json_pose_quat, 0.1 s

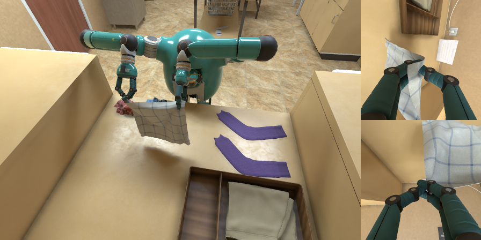R 486 -212 322, 70 1 -71, -1 100 0, 0, tips 0 1 141, 12 1 144, -12 0 144. L 492 32 317, 71 1 -70, 70 0 71, 0, tips 0 3 142, 12 -4 144, -12 -5 145. Base. Camera 1015 179 878, -62 -17 -77, -21 98 -5
{"right": {"position": [0.486, -0.212, 0.322], "rotation": [0.381, -0.003, 0.925, 0.002], "gripper": 0.000, "thumb": [0.000, 0.001, 0.141], "index": [0.012, 0.001, 0.144], "middle": [-0.012, 0.000, 0.144]}, "left": {"position": [0.492, 0.032, 0.317], "rotation": [0.272, 0.651, 0.652, 0.276], "gripper": 0.000, "thumb": [0.000, 0.003, 0.142], "index": [0.012, -0.004, 0.144], "middle": [-0.012, -0.005, 0.145]}, "base": [0.000, 0.000, 0.000]}

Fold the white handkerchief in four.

{"right": {"thumb": [0.000, 0.014, 0.133], "index": [0.012, -0.011, 0.138], "middle": [-0.012, -0.010, 0.138]}, "left": {"thumb": [0.000, -0.010, 0.134], "index": [0.012, 0.008, 0.138], "middle": [-0.012, 0.008, 0.138]}}
